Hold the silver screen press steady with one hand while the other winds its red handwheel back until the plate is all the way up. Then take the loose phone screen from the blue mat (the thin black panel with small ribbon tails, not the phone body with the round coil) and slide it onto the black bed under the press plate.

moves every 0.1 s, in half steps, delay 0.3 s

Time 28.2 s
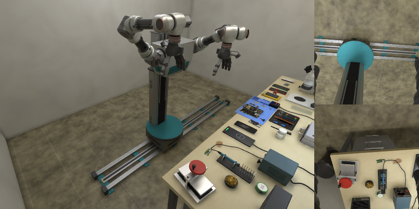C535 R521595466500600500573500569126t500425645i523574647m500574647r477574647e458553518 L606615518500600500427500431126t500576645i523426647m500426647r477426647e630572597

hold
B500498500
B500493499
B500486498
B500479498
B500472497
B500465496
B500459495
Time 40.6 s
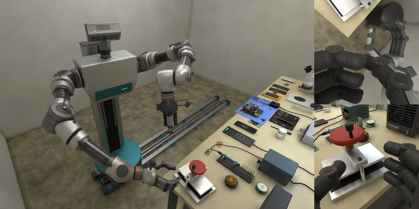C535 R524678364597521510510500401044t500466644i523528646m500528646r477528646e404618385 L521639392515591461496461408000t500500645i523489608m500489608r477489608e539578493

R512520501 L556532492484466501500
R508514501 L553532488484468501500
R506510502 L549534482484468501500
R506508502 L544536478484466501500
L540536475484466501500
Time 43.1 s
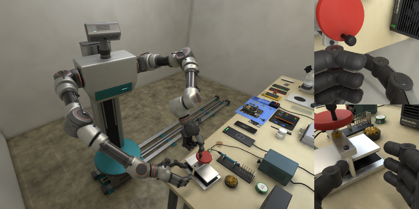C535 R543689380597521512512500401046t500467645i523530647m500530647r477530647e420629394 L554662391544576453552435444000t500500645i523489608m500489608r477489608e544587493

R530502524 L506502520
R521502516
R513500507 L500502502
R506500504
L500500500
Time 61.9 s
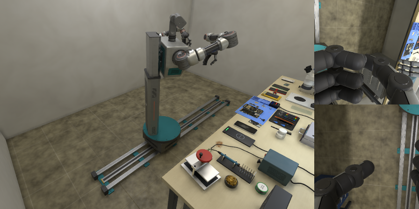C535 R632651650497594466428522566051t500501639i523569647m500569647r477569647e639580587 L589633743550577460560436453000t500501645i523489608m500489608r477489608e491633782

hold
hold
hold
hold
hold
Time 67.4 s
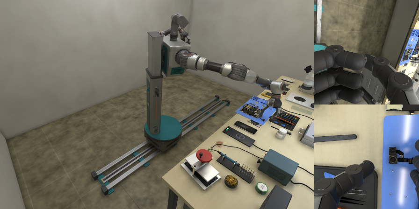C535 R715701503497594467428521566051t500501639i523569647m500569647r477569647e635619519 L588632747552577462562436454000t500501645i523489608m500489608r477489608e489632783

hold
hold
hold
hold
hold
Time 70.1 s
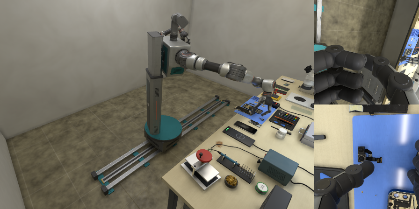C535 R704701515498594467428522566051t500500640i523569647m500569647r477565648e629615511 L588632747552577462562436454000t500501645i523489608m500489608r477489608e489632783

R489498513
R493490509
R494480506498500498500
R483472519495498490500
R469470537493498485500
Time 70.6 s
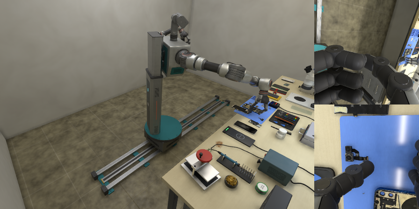C535 R700699519498594466428522566051t500500640i523569647m500569647r477568647e627615509 L588632747552577462562436454000t500501645i523489608m500489608r477489608e489632783

R450476554490498479500
R439484569488496473500e467514468
R434486575486496469500e478516480
R432488576486496469500
R432492576486496469500
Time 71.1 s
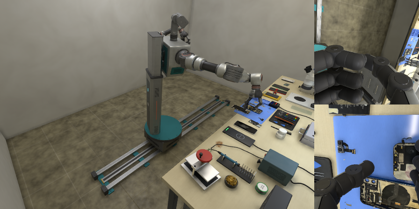C535 R690693530515590459432539562051t500501639i523569647m500569647r477569647e620615501 L588632747552577462561436454000t500501645i523489608m500489608r477489608e489633783

R432498576486496469500
R436510575486496469500
R439524571486496471500e555528556
R448538558488498477500e555532562
R461546543491498483500
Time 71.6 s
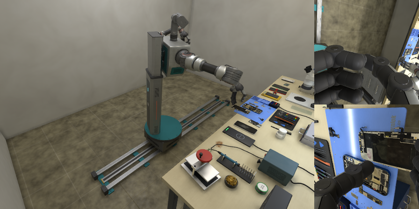C535 R672691551543574448446567552051t500501639i523569647m500569647r477569647e623619504 L588632747552577462562436454000t500501645i523489608m500489608r477489608e489632783

R480548524495498490500
R495544508498500496500
R500534500
R500522498
hold
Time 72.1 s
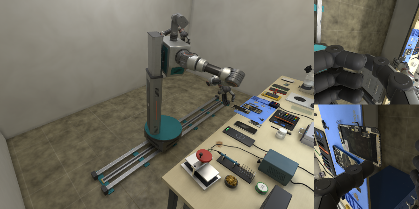C535 R664703561554563444457578545051t500501639i523569647m500569647r477569647e633629517 L588632747552577462562436454000t500501645i523489608m500489608r477489608e489632783

R500502500
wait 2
Ri500495501m500496501r500496501
Ri500491503m500491503r500491503
Ri500491502m500491502r500491502
Ri500491502m500491502r500491502
Ri500491502m500491502r500491502
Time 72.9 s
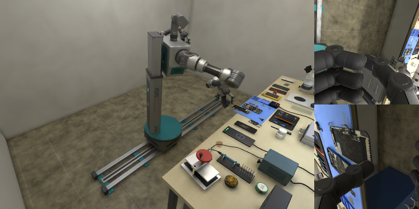C535 R664706561554563444456578545048t500501639i523565648m500566648r477565648e634630518 L588632747552577462562436454000t500501645i523489608m500489608r477489608e489632783

Ri500491502m500491502r500491502
Ri500491501m500491501r500493501
hold
Ri500496500m500496500r500497500
Ri500496500m500496500r500497500
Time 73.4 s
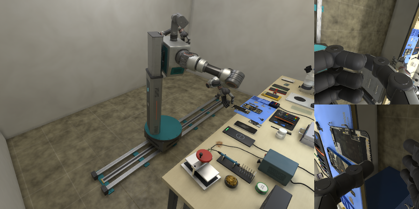C535 R664705561554563444456578545034t500500640i523552651m500552651r477552651e634630518 L588632747552577462562436454000t500501645i523489608m500489608r477489608e489632783

hold
Rm500497500r500498500
R502500498i500498499m500498499r500498499
R504502494500498500500m500498499
R505502488500496500500i500498499m500498499r500498499e487504483
R508502479500494500500i500497499m500497499r500497499e476510470
R514504473500494500500m500497499r500497499e469512462
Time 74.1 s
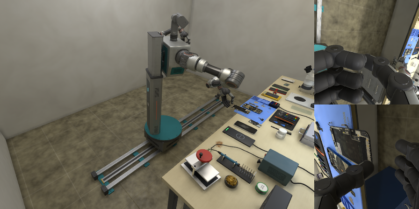C535 R664706561554563444456578545027t500500640i523545650m500545650r477547651e633630517 L588632747552577462562436454000t500501645i523489608m500489608r477489608e489632783

R520504472500496500500i500497499m500497499r500497499e469512464
R522502474500496500500i500497499m500497499r500496499
R520502478i500497499m500497499r500496499
R519502482i500497499m500497499r500496499
R515502487i500497499m500497499r500496499
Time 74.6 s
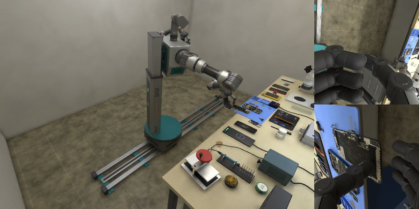C535 R668706554556563446454577543023t500500640i523541649m500541649r477543649e626632509 L588632747552577462561436454000t500501645i523489608m500489608r477489608e489632783

R509500491i500497499m500497499
R504500496i500497499m500497499r500497499
Rr500497499
hold
hold
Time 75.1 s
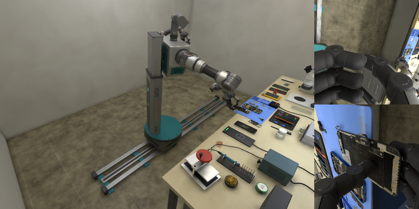C535 R672707550556563447454578543018t500500640i523535647m500536647r477537647e624631507 L588632747552577462562436454000t500501645i523489608m500489608r477489608e489632783

Rt500511492i500495500m500495500r500494500
hold
Ri500495500m500495500r500494500
Ri500495500m500495500r500494500
Ri500495500m500495500r500494500
Ri500495500m500495500r500494500
Rt500503496i500495500m500495500r500494500
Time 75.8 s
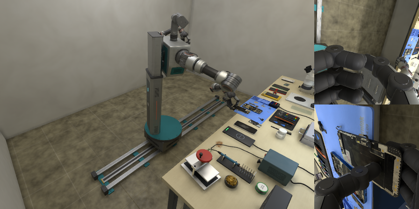C535 R672707551557563447454578543003t500510633i523530647m500530647r477529647e625631507 L588632747552577462562436454000t500501645i523489608m500489608r477489608e489632783

Rt500501498i500494500m500495500r500494499
Rt500499499m500494499
Rt500497500m500494499
Rt500497500m500493499
Rm500494499
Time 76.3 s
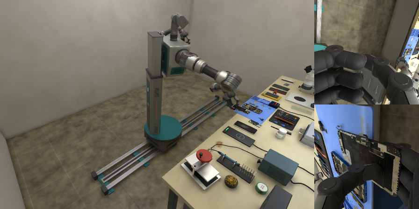C535 R672707551557563447454578543000t500508631i523525647m500525647r477524647e625631507 L588632747552577462562436454000t500501645i523489608m500489608r477489608e489632783

R502500500
Rt500508495m500501501
R500498500t500510494m500503501
R500496500i500499500m500504501
R500492500t500509493i500498500m500501500r500498500
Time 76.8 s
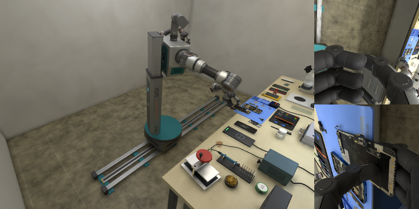C535 R672707551557563447454578543000t500508631i523522647m500522647r477522646e625631507 L588632747552577462562436454000t500501645i523489608m500489608r477489608e489632783

R498484502m500499499r500496500
R496476504t500507496
R494464506
R492454507
R489448511
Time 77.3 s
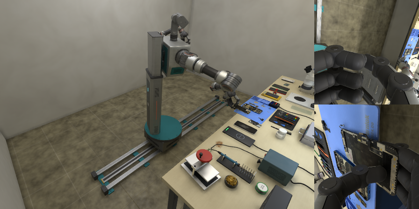C535 R671702551557563447454578543000t500515626i523524648m500525647r477524648e624630506 L588632747552577462562436454000t500501645i523489608m500489608r477489608e489632783

R489446513
R491456511
R494472506
R496486502e502490500
Rt500495502m500493499e504492504
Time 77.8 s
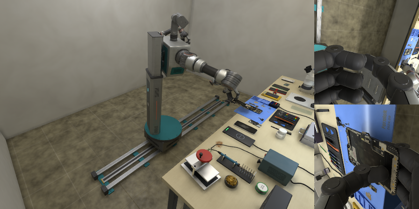C535 R669689554557563447453577543000t500516626i523525648m500526647r477525648e623626505 L588632747552577462561436454000t500501645i523489608m500489608r477489608e489632783

Rm500492498
Rt500495501
Rt500495501m500492498
Rt500495501m500493498 B500500496
Rt500496501i500497500r500496500 B500500489
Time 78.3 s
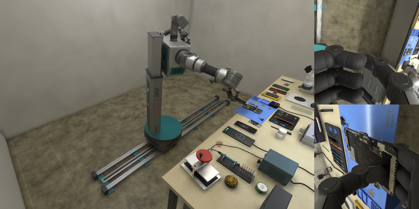C535 R668688554557563447454578543000t500512627i523523648m500522647r477522647e623625505 L588632747552577462562436454000t500501645i523489608m500489608r477489608e489633783

B500500481
Rt500505496m500504501 B500500474
Rt500509494m500506501 B500500467
Rt500509494m500507502 B500500460
Rt500509493m500502501 B500500453
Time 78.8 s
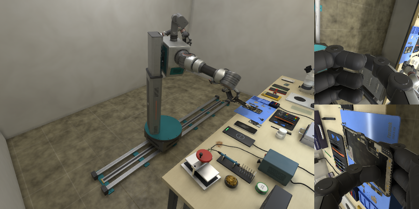C535 R663688545553563443457578546000t500509626i523520648m500521647r477519648e617625500 L596632743549577458558436450000t500501645i523489608m500489608r477489608e497633785

Rm500498499 B500500447
Rt500504495 B500500441
B500500436
B500500432
B500500428
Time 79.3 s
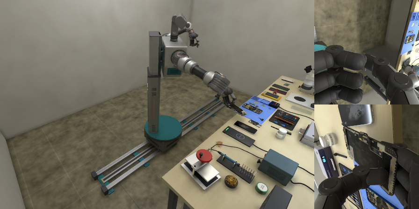C535 R646688521542563435465578553000t500516621i523522648m500523647r477522648e590625484 L615632728541577450549436441000t500501645i523489608m500489608r477489608e527633787

B500500425
Rt500496501m500498500r500496499 B500500422
Rm500497500 B500500421
Rt500496501m500497500r500496499 B500500420
Rt500496501i500497499m500499500 B500500419
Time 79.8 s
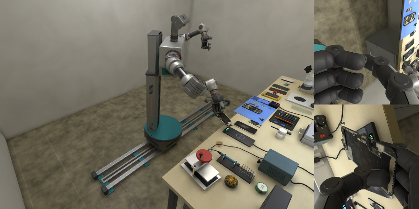C535 R611688491522563426482578560000t500516619i523521648m500522646r477520648e547625471 L639632698525577441530436429000t500501645i523489608m500489608r477489608e572633779

Rt500496501 B500500419
Rt500497500i500497500m500501500 B500500420
B500500423
B500500425
B500500428
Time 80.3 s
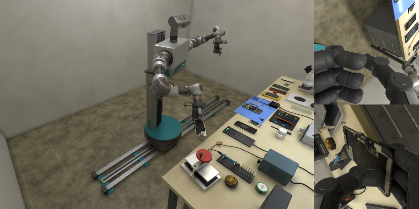C535 R559688469496563423503577563000t500510620i523518648m500521646r477518647e497625472 L655632655504577436504436423000t500501645i523489608m500489608r477489608e616633757

B500500432
B500500437
B500500442
B500500448
B500500454
